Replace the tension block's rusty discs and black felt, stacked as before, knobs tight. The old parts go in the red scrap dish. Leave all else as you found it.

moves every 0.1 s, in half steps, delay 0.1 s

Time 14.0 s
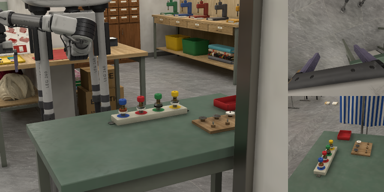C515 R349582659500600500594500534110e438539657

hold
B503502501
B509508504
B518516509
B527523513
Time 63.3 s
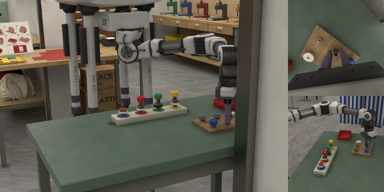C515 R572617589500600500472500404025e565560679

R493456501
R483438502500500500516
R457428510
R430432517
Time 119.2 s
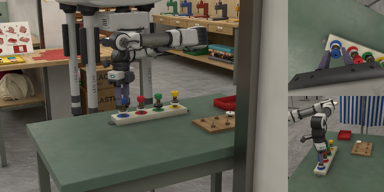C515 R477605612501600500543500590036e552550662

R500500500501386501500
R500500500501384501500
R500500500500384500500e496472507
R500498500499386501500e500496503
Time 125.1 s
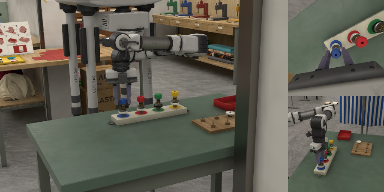C515 R477605611500600500596500529036e553557660

R500500500501386501500
R500500500500386500500
R500500500500386500500
R500500500499386501500
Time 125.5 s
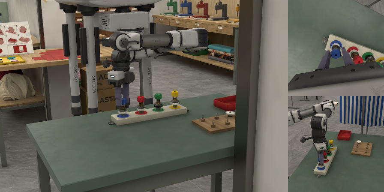C515 R477605612500600501543499590036e552551662

R500500500499386501500
R500500500500386500500
R500500500500386500500
R500500500499384501500e496476507
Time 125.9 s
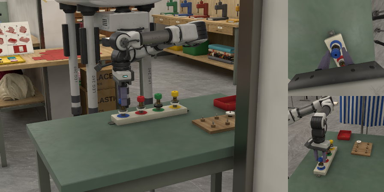C515 R477605612500600500462500592036e551544663

R500498500499384501500e501500501
R500500500500386500500
R500500500500386500500e500500500
R500500500499386501500e503508500
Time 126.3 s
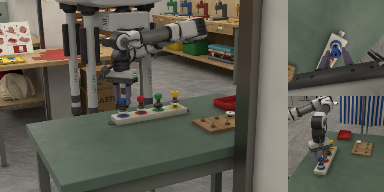C515 R477605612500600500406500533036e551541664

R500500500499386501500e501502501
R500500500500386500500e501504499
R500500500501386501500
R500500500501386501500e500500500
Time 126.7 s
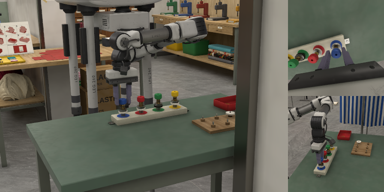C515 R477605612500600500412500452036e551542664

R500500500500386500500e501504499
R499500499500386500500
R500500500500392500500
R500500500500432500500
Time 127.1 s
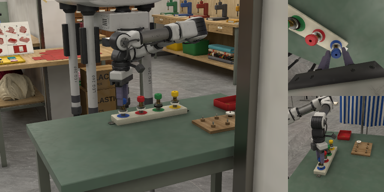C515 R477605612500600500477500403036e551541664

R500500500500474500500
hold
R500500500500500500480
hold
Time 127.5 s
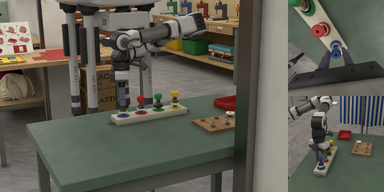C515 R477605612500600500508500400036e550537665

hold
hold
hold
hold
hold
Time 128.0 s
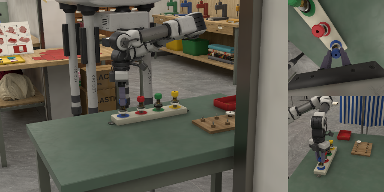C515 R477605612500600500507500400026e550537665

hold
R500500500500546500500e507522496
R500500500500594500500
R500500500500614500500
R500500500500614500500
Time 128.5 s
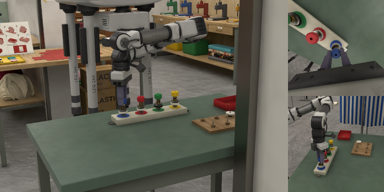C515 R477605612500600500465500406026e551541664

R500500500500614500500
R500500500499614499500e504538490
R500500500499614499500
R500500500500614500500
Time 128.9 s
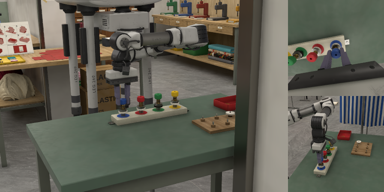C515 R477605612500600500407500463026e552549663

R500500500500614500500
R500500500499614499500
R500500500499616499500
R500500500499616499500
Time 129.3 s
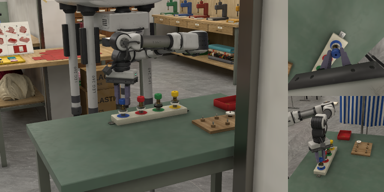C515 R477605612499600500410499544026e553555661

R500500500499614499500e497526491
R500500500499614499500
R500500500499614499500e501496501
R500500500499614499500
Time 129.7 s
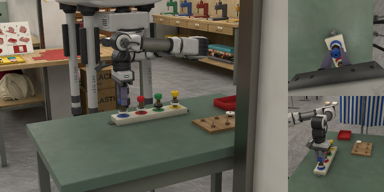C515 R477605612499600501473499596026e553560660

R500500500499614499500
R500500500499616499500
R500500500499616499500e501484504
R500500500499614499500
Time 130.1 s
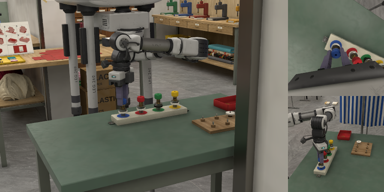C515 R477605611500600501554499584026e553561659

R500500500499614499500
R500500500500614500500e501512499
R500500500500614500500e503484506
R500500500500608500510
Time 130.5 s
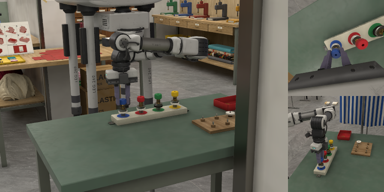C515 R477605611500600500599500517026e553560659

R500500500500568500500
R500500500500526500500
hold
R500500500500492500500
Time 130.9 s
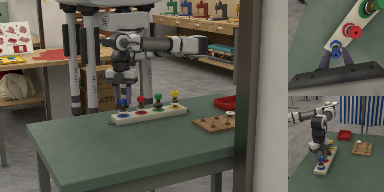C515 R477605611500600500597500476036e553559660

R500500500499454501500
R500500500499412501500
R501500501500390500500
R500500500500386500500
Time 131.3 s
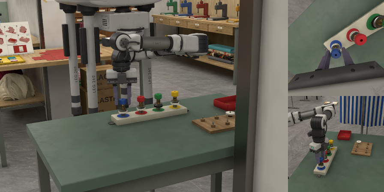C515 R477605612500600500598500518036e553557661

R500500500500384500500
R500500500500384500500e497462508
R500500500500386500500
R500500500499386501500
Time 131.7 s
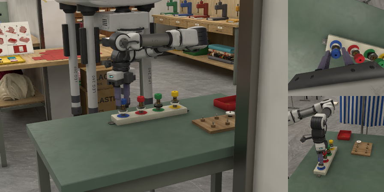C515 R477605612501600500552499586036e552551662

R500500500500386503500
R500498500500386503500
R500498500500386500500
R499500501500386500500e499494501
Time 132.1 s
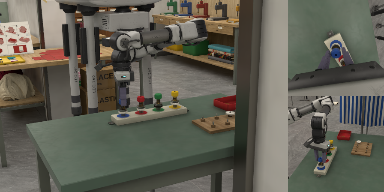C515 R477605612500600500471500596036e551544664

R500500500500386500500e500500500
R500502500499386501500e500496503
R500500500499386501500e504506502
R500500500500386500500
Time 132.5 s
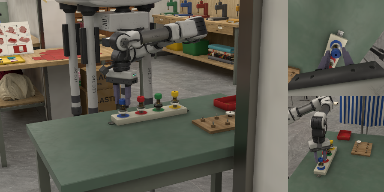C515 R477605612500600500410500543036e551541664

R500500500500386500500e499498499
R500500500500384500500e500502500
R500500500499384501500e501500501
R501500499500386500500e501506499
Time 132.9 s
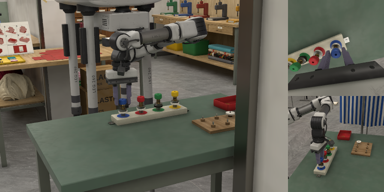C515 R477605612500600500408500461036e551542664

R500500500500386500500
R500500500500386500500e500500500
R500498500499386501500e501506499
R500500500499394501500
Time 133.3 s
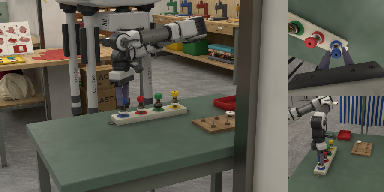C515 R477605612500600500467500406036e551541664

R500502500500432500500
R499500501500474500500
hold
R500500500500500500479
